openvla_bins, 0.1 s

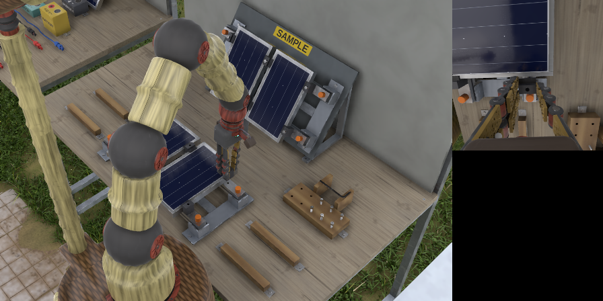R 8 51 1798, -4 71 70, 74 -45 50, 29. Base. Camera 1475, 0 -69 -73

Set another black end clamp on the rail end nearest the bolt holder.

128 131 132 128 128 128 1 128 128 128
